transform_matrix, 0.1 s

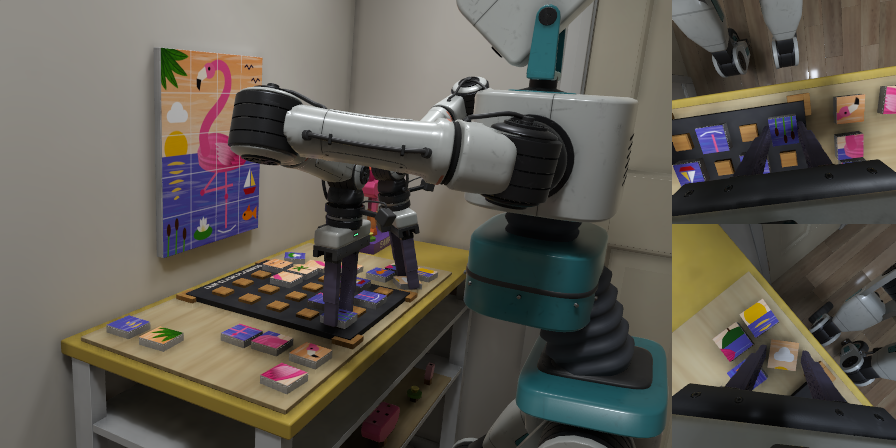R 340 -220 29, -18 -16 -97, -66 75 0, 64. L 355 87 42, 0 0 -100, 1 100 0, 48. Base. Camera -92 993 455, 44 -86 -24, -88 -47 6
right matrix: -0.731 -0.657 -0.184 0.340 -0.636 0.754 -0.163 -0.220 0.246 -0.002 -0.969 0.029; gripper: 0.064
left matrix: -1.000 0.008 -0.003 0.355 0.008 1.000 0.003 0.087 0.003 0.003 -1.000 0.042; gripper: 0.048
base: 0.000 0.000 0.000

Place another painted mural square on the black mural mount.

right matrix: -0.731 -0.657 -0.182 0.341 -0.637 0.754 -0.164 -0.219 0.245 -0.004 -0.969 0.026
left matrix: -1.000 0.005 -0.002 0.355 0.005 1.000 0.001 0.087 0.002 0.001 -1.000 0.034; gripper: 0.044
